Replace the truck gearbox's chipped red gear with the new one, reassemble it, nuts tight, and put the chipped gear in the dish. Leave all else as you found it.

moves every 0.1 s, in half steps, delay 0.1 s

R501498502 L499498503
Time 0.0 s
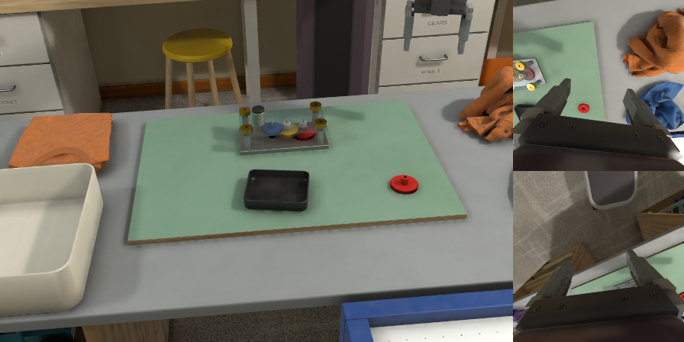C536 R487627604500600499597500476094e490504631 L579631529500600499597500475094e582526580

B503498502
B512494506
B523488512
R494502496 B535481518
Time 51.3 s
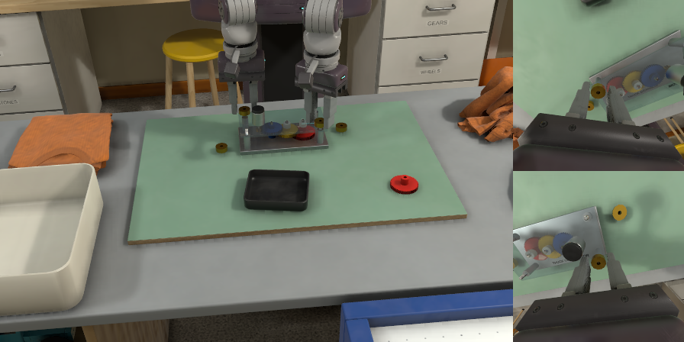C536 R482664532500600500402500518032e474542559 L521663517499600499432500573032e533546550

R500496500500618500500 L501496502500618500500
R500498500500620500500 L501498502500620500500
R501498502500618500500 L501500502500620500500
R501498502500620500500 L501500502500620500500
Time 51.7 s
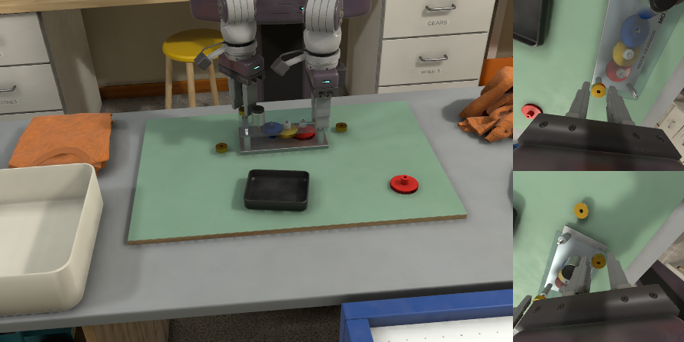C536 R482664532501600500451501587032e474542559 L521663517499600499513501599032e533546550

R501498502501622502500 L501498502500620500500e498500494
R501500502501620502500 L499498503500620500500
R501500502498620501500 L498498501500622500500
R499500503500622500500 L501500502500622500500
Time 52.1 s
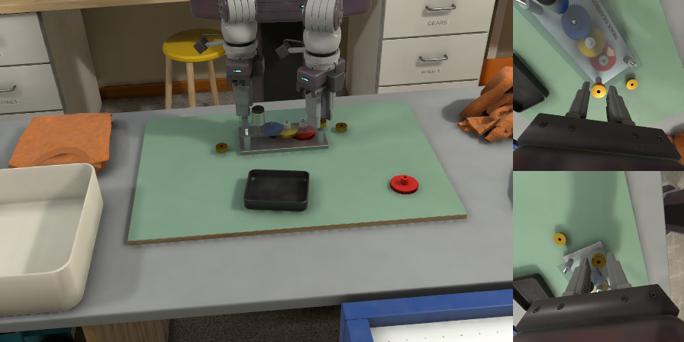C536 R482664532500600499538501592032e474542559 L521663517500600500586500551032e533546550

R499498503500620500500 L501498502500620500500
R501498502500620500500 L501498502500620500500
R501498502500620500500 L500498500500620500500
R501498502500622500500 L501498502500622500500
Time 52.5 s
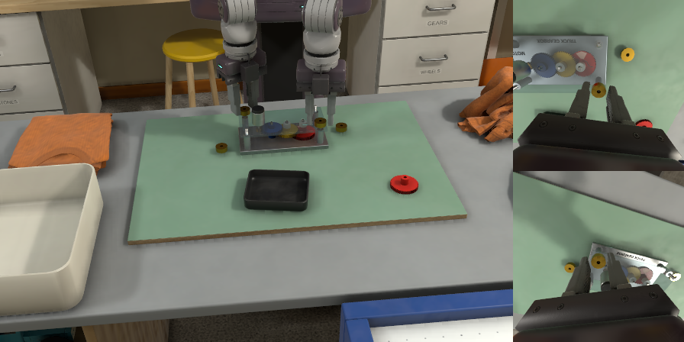C536 R482664532500600499596500528032e474542559 L521663517500600500594500466032e533546550

R501500502500622500500 L501498502500622500500
R501500502500620500500 L501498502500620500500
R499498503500620500500 L501498502500620500500
R498498501500620500500 L499498503500618500500
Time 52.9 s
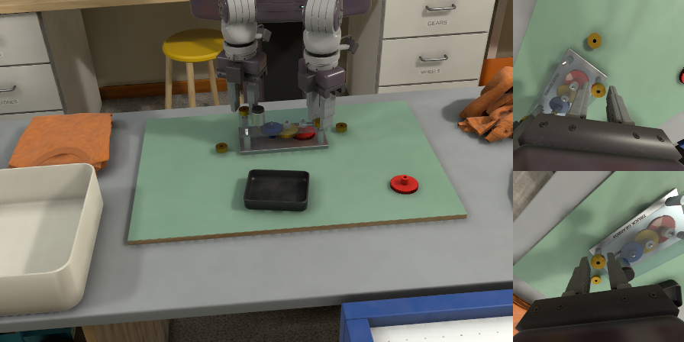C536 R482664532500600500582500443032e474542559 L521663517500600500532500405032e533546550

R500498500500622500500 L499500503500620500500
R501500502500620500500 L500500500498620501500
R501502502500618500500 L501502502498620501500
R501502502500622500500 L501502502500622500500
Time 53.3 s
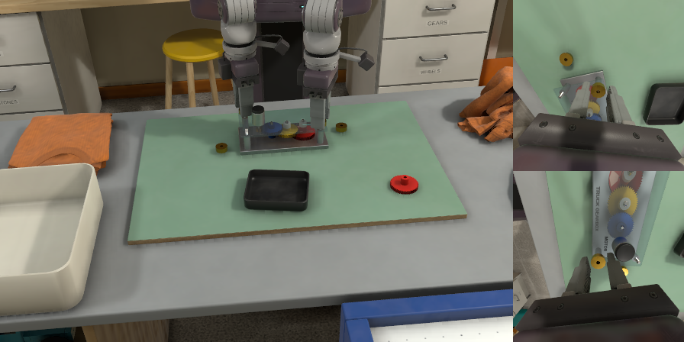C536 R482664532501600500506500400032e474542558 L521664517499600499446499416032e533546550

R501500502498620501500e501506502 L501502502500622500500
R501500502499622503500 L500500500500622500500
R501500502500620500500 L499498503500618500500
R500498500500594500487 L499498503500594500487
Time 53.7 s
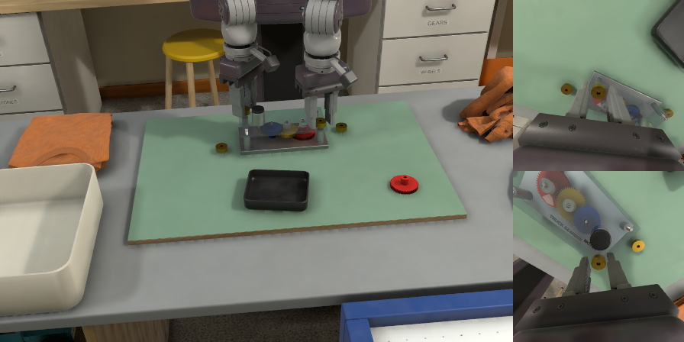C536 R482665532500600500425500433032e474543558 L521664517500600500400500490032e533547550

R499498503500546500500 L501500502500546500500
hold
hold
R501498502500472500500 L500498500498472501500
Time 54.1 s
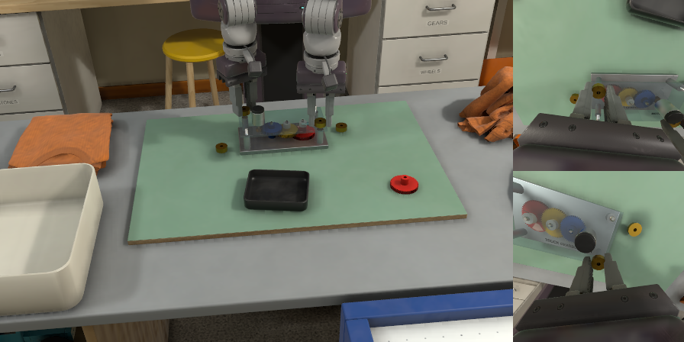C536 R482665532500600499413500450023e474543558 L521664517500600500401500511024e533547550

R501498502500424500500 L500498500498426501500
R501498502500392500500 L500498500500392500500
R499498503500382500500 L500498500500380500500
R499498503500380500500 L501498502500380500500
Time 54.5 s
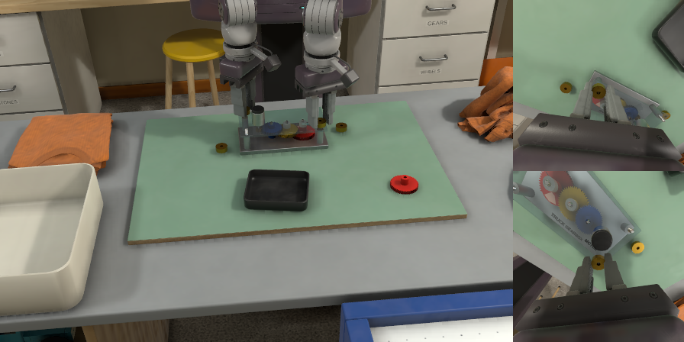C536 R482665532500600500466500406023e474543558 L521664517499600499417499444024e533547550

R499498503500380500500 L499498503500380500500
R499498503500378500500 L499498503500378500500
R498498501500380500500 L499498503500380500500
R500498500500380500500 L499498503500380500500
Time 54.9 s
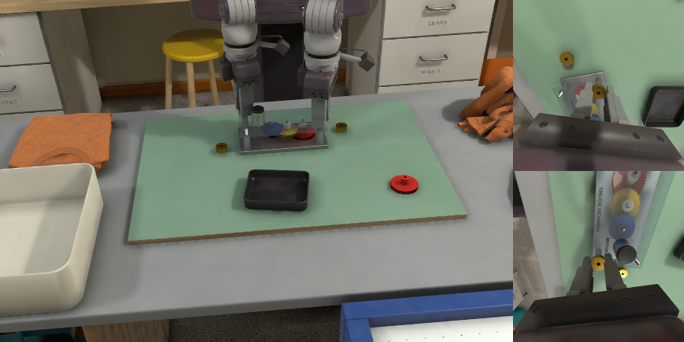C536 R482665532500600499552499415023e474543559 L521664517499600499491499400023e533547550

R500498500500380500500 L499498503500380500500
R500498500500378500500 L499498503500378500500
R500498500500380500500 L498498501500380500500
R500498500500380500500 L498498501500382500500
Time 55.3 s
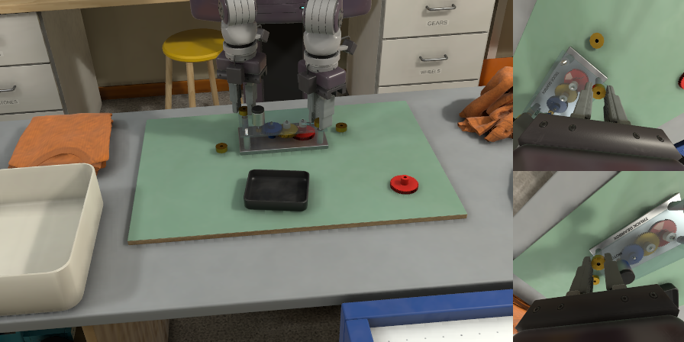C536 R482665532500600500599500488023e474543559 L521664517500600499573500432023e533547550

R500498500500382500500 L500498500500382500500
R502498499500380500500e501500502 L500498500500378500500e499496492
R502498499500378500500 L500498500500378500500
R502498499500380500500 L500498500500380500500
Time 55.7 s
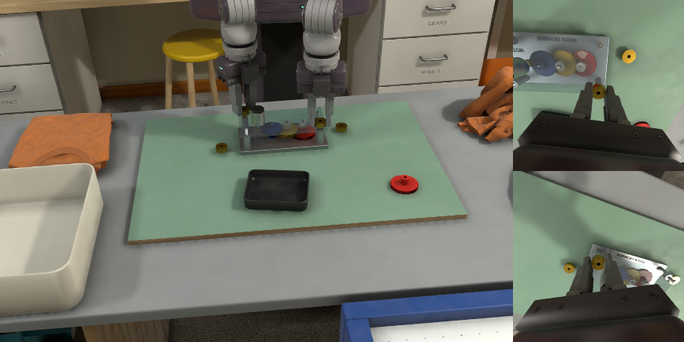C536 R482664532500600500572500569023e474543559 L521664517500600500599500513023e533546549

R502498499500378500500 L500498500500378500500
R502498499499378498500 L500498500500380500500
R503498501499378498500 L501498502500380500500
R503498501500378500500 L501498502500378500500
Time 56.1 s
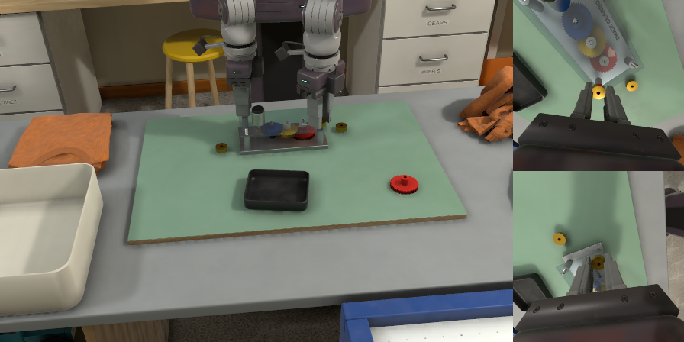C536 R482664532500600500490500600023e474543559 L521664517500600500551500586023e533546549

R503498501500380500500 L501498502500380500500
R503498501500380500500 L501498502500380500500
R501498502500378500500 L501498502500378500500
R501498502499406498510 L501498502500406500510
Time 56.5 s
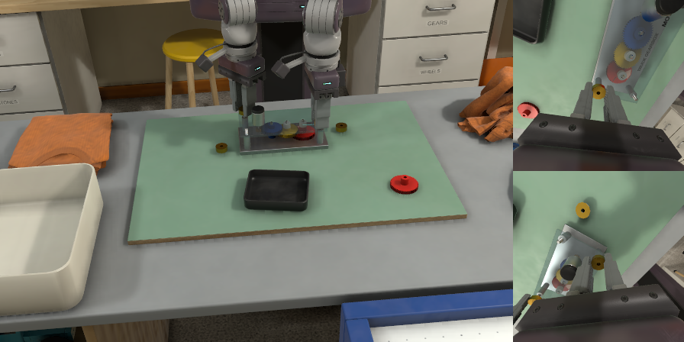C536 R482664532500600499416500554023e474543559 L521664517499600500464500593023e533546549

R501498502500456500509 L501498502500456500509
R501498502500488500500
hold
R499498503500528500500 L501496502500528500500
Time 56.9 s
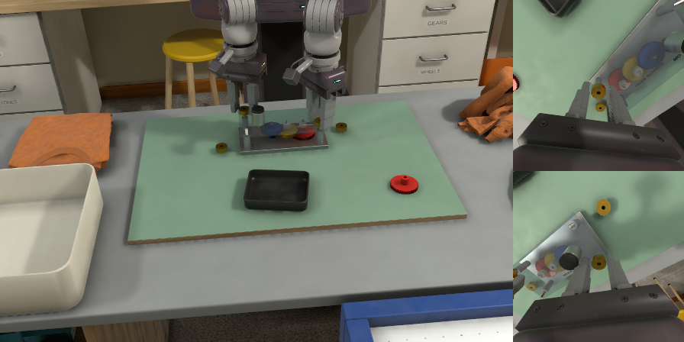C536 R482664532500600499407500536032e474543559 L521664517499600500447500585032e533546549

R499494503500574500500 L499494503500574500500
R501494502500608500500 L499494503500608500500
R501496502500618500500 L501496502500618500500
R501498502500620500500 L501498502498620501500
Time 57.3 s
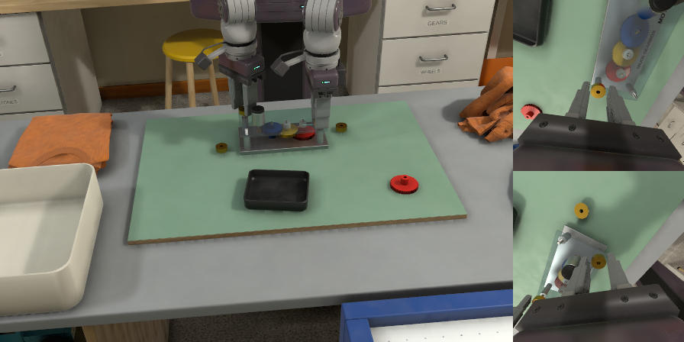C536 R482664532500600499451501587032e474542559 L521663517499600500513500599032e533546550

R501498502500622500500 L501498502498622501500
R501498502500620500500 L501498502500620500500
R501500502500620500500 L501498502500618500500
R501500502500622500500 L500500500500620500500
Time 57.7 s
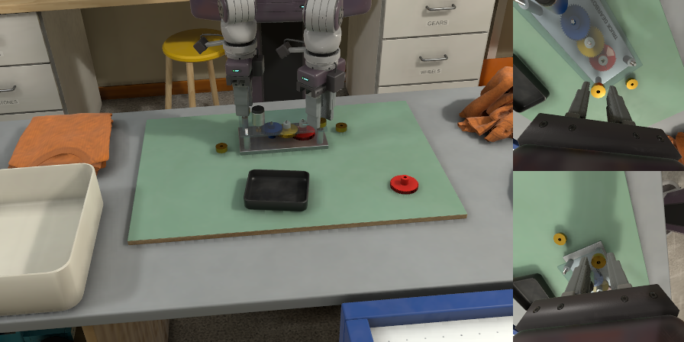C536 R482664532500600499539500592032e474542559 L521663517499600499586501552032e533545550

R501498502500620500500 L501500502500620500500
R499498503500618500500 L499498503500620500500
R499498503500620500500 L499498503500622500500
R501500502500620500500 L501498502500620500500
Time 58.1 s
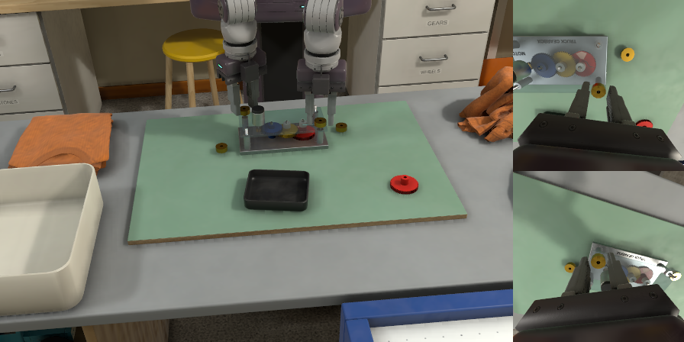C536 R482664532500600499596500528032e474542559 L521663517499600500594501466032e533546550

R501500502500622500500 L501500502500622500500
R501498502500620500500 L500498500498620501500
R499498503500620500500 L501498502498620501500
R499498503500620500500 L501498502500620500500
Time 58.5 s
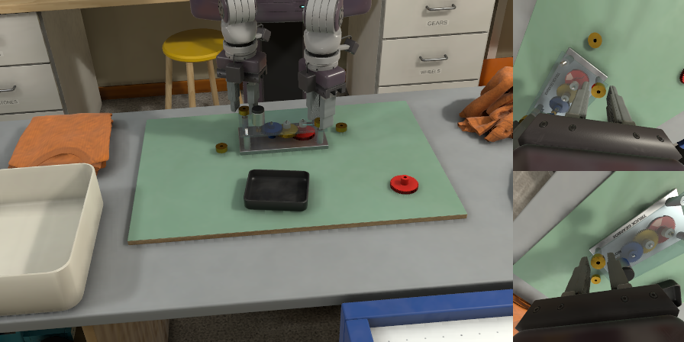C536 R482664532500600499582500443032e474542559 L521663517499600499532500405032e533546550

R501500502500622500500 L501498502499622498500
R500500500500620500500 L498500501498620501500
R501502502500620500500 L499502503500620500500
R501502502500620500500 L501502502500620500500
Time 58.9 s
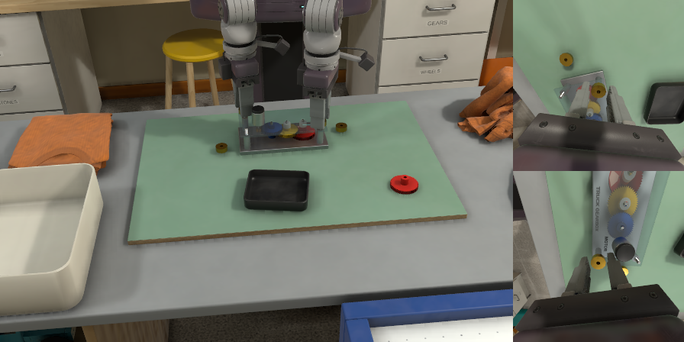C536 R482664532500600500505500400032e474542558 L521664517500600500445499417032e533546550

R501502502500620500500 L501502502500618500500
R501500502498620501500 L501500502498620501500
R499500503498620501500 L501500502498622501500
R499498503500594500500 L501498502500594500500
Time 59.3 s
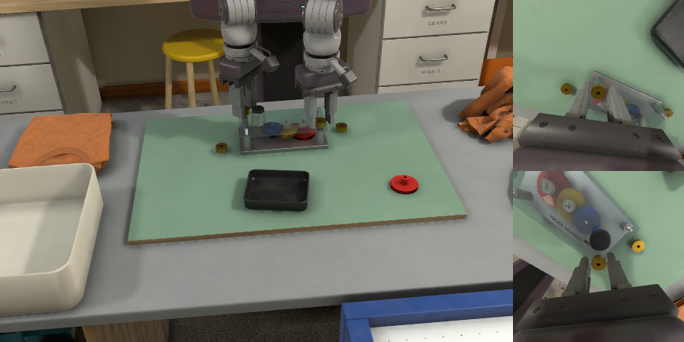C536 R482665532500600499426500433032e474543558 L521664517499600499400499490032e533546550

R500498500500548500500 L500498500500546500500
hold
hold
L499498503500500500500
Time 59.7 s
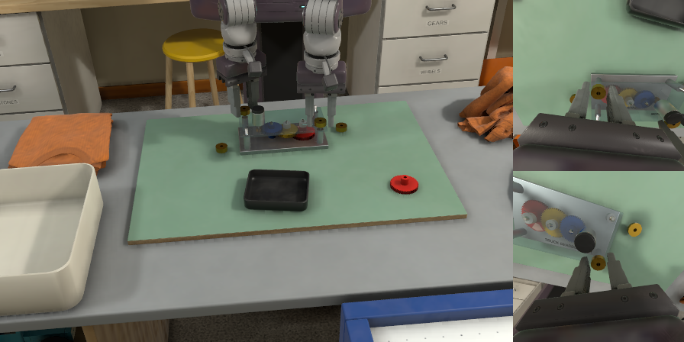C536 R482665532500600499414500450032e474543558 L521664517500600499401500511032e533546549

R501498502500500500487 L499498503500500500487
hold
hold
hold
R499498503500472500494 L501498502500474500500
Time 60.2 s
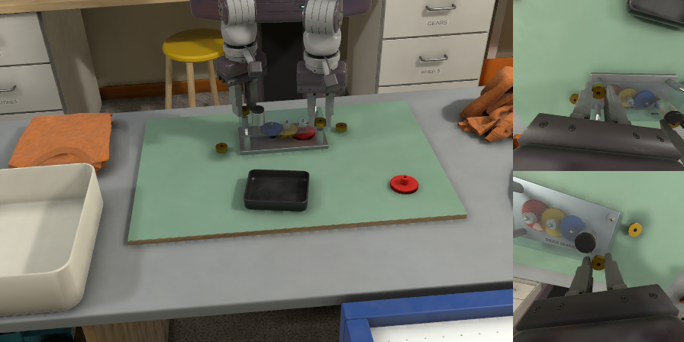C536 R482665532500600500414500450024e474543558 L521664517500600500401500511024e533546549

R499498503500426500500 L501498502500426500495
R499498503500392500500 L501498502500390500500
R499498503500380500500 L501498502500382500500
R499498503500378500500 L501498502500382500500
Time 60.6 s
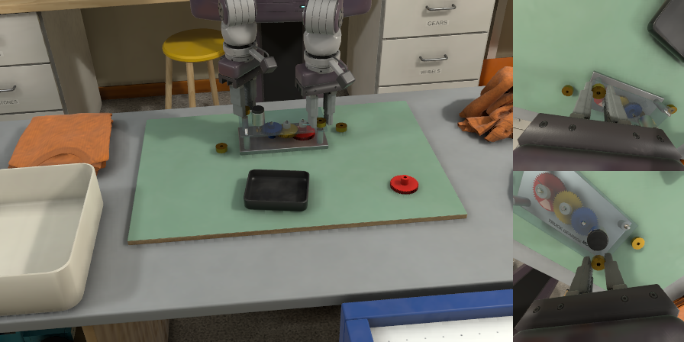C536 R482665532500600500455500411024e474543558 L521664517499600499411499454024e533546550

R499498503500378500500 L501498502500380500500
R498498501500380500500 L501498502500380500500
R498498501500380500500 L501498502500378500500
R498498501500380500500 L501498502502380499500
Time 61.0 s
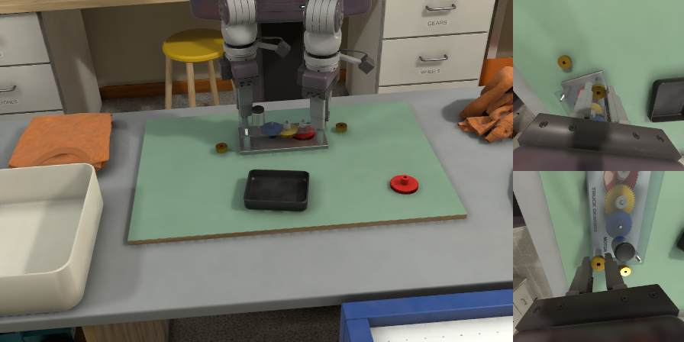C536 R482665532500600500542500409024e474543558 L521664517499600499480499402024e533546550

R500498500500378500500 L501498502502380499500
R500498500500378500500 L501498502500380500500
R500498500500378500500 L501498502500380500500
R500498500500378500500 L501498502500378500500
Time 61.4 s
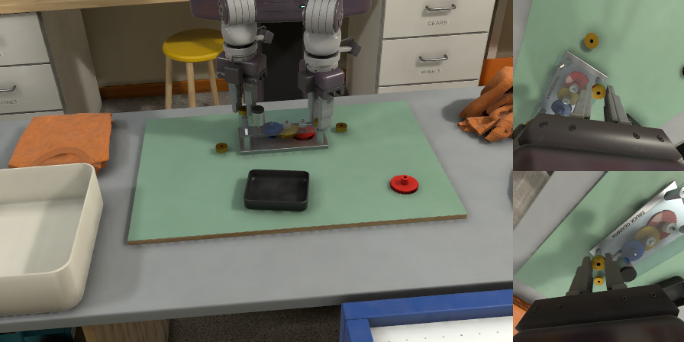C536 R482665532500600500597500475024e474543558 L521664517499600499564500423024e533546550

R500498500499378498500 L501498502500378500500
R500498500499378498500 L501498502500378500500
R500498500500380500500 L501498502500380500500
R501498502498378501500 L501498502500380500500
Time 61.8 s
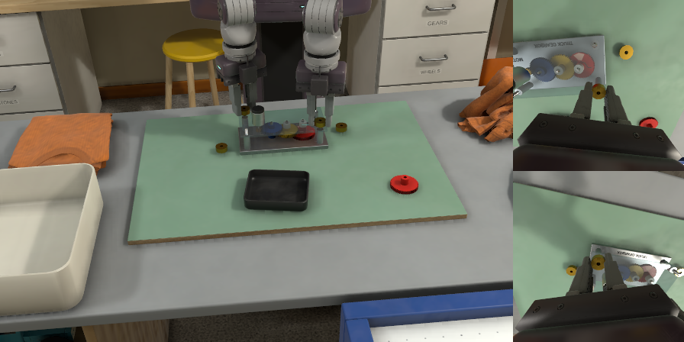C536 R482664532501600500579499561023e474543558 L521664517500600499600500502024e533546550

R501498502498378501500 L501498502500380500500
R501498502500380500500 L501498502500380500500
R501498502500378500500 L501498502500378500500
R501498502500380500500 L501498502500378500500
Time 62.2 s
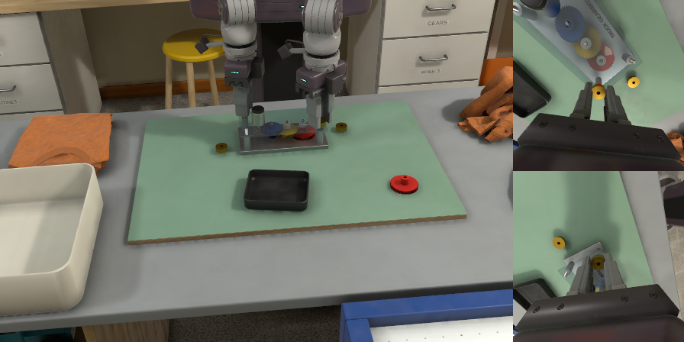C536 R482664532500600500501500600023e474543558 L521664517500600499561501580024e533546550

R501498502500380500500 L501498502500380500500
R501498502500380500500 L501498502500382500500
R501498502500378500500 L501498502500378500500
R501498502499382498500 L501498502500380500500
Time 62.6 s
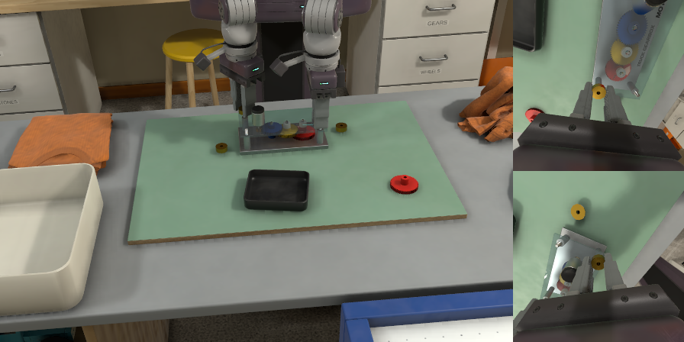C536 R482664532500600500423500563023e475543558 L521664517500600500476500597024e533546550

R501498502499380498500 L501498502500380500500
R501498502500406500510 L501498502500406500510
R501498502500454500509 L501498502500452500508
hold
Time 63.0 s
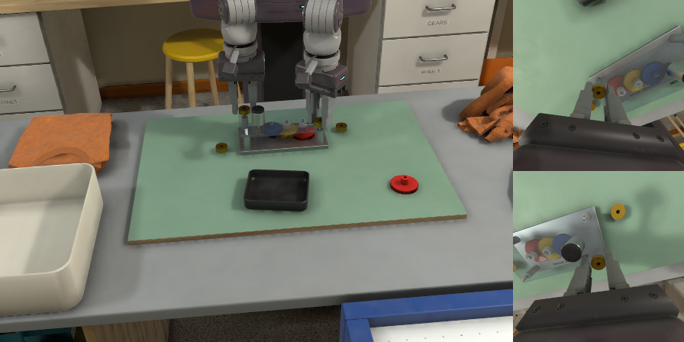C536 R482664532500600499400500494033e475542558 L521664517499600500416500554034e533546550

hold
R500498500500526500500 L499498503500528500500
R500494500500574500500 L499494503500576500500
R501494502500610500500 L501494502498610501500
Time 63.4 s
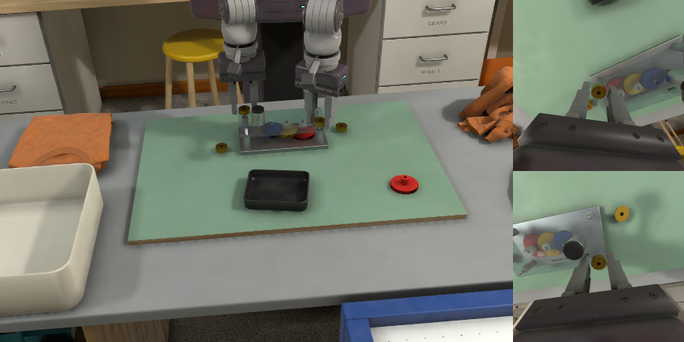C536 R482664532500600500400500507032e474542558 L521664517500600500424500565032e533546550

R499496503500620500500 L501496502498620501500
R499498503500620500500 L501498502500620500500
R501498502500620500500 L498498501500620500500
R501500502500620500500 L501500502500620500500
